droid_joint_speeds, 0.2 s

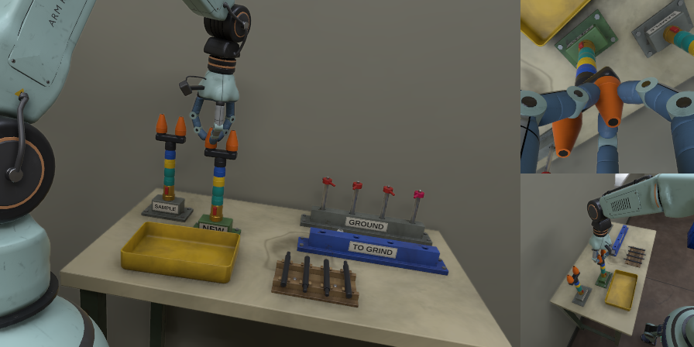R joints 22 18 96 9 59 -49, 472 -163 248, 8 8 -99, 92 38 10, 17, tips 0 -15 145, 15 9 145, -14 9 145. Torso joints 304. Base. Camera -429 -356 469, 95 8 -31, 11 -99 10

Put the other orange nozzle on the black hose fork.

[0.00, -0.05, -0.03, -0.01, 0.07, 0.01, 0.83, 0.000, 0.000, 0.000, 0.000, 0.000, 0.000, 0.000, 0.000, 0.000, 0.001, 0.000, 0.000, 0.00]
